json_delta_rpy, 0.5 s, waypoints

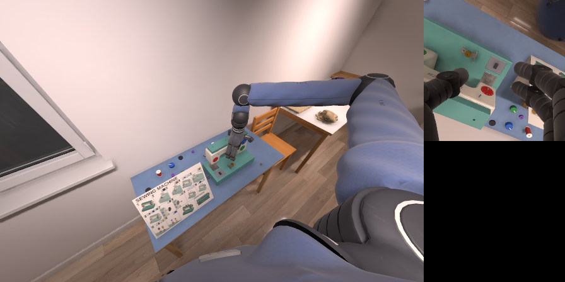R 593 -343 1109, 2 -2 -100, -62 78 -3, 61, tips 0 -47 177, 15 36 178, -15 36 178. Base. Head -20 45. Camera 132 -37 1745, 66 -24 -71, -34 -94 0

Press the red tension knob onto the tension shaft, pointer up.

{"arm": {"position": {"x": 142.9, "y": 17.3, "z": 46.6}, "rotation": {"roll": -0.1, "pitch": 0.0, "yaw": 0.2}, "grip": 0.28, "thumb": {"thumb_x": 0.0, "thumb_y": 15.1, "thumb_z": -0.5}, "index": {"index_x": 0.0, "index_y": -6.4, "index_z": -0.5}, "middle": {"middle_x": 0.0, "middle_y": -6.4, "middle_z": -0.5}}, "base": {"forward": -0.1, "left": 0.0, "turn_left": 0.0}}
